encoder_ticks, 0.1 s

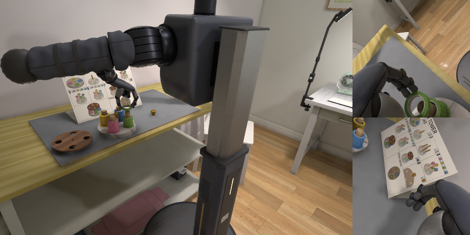R joints 63 60 -57 113 89 -67 -12, 495 -198 248, 0 0 -100, 52 86 0, 54, tips 15 12 125, 24 81 125, 7 82 126, -10 40 66, -22 40 59. L joints 71 64 -90 126 99 -53 -47, 347 147 140, 1 0 -100, 18 98 1, 41, tips 15 -17 124, 24 -73 125, 6 -73 125, -10 -42 57, -22 -41 52. Torso joints 764. Base. Camera -491 569 550, 67 -59 -45, -64 -77 4
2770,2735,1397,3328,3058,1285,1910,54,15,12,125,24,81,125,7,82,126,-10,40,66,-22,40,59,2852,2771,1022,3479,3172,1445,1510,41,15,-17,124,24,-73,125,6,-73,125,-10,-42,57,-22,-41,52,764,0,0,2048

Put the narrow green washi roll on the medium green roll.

2770,2735,1397,3329,3059,1285,1910,54,15,12,125,24,80,125,7,81,126,-10,40,66,-21,40,59,2847,2766,1021,3475,3173,1446,1503,26,16,-25,123,23,-70,125,6,-70,124,-11,-42,57,-21,-40,53,764,0,0,2048
